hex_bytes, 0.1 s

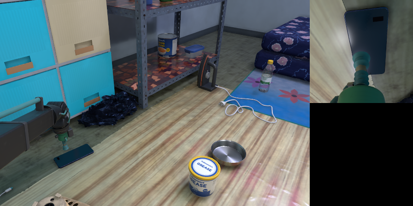R -379 695 796, 0 100 0, -73 0 68, 40. Camera 766, 0 51 86, 100 0 0

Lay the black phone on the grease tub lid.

79381A8A5800800800FFF
